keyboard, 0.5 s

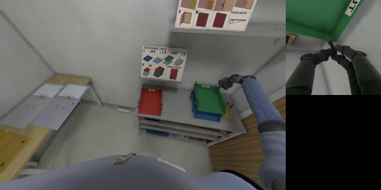R 885 766 755, 36 80 48, -26 -41 87, 0, tips 0 -12 176, 15 13 178, -15 3 175. Base. Camera 977, 0 78 63, 100 1 0

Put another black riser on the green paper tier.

> z6 thumb 0 -13 2 index 0 18 6 middle 0 7 0
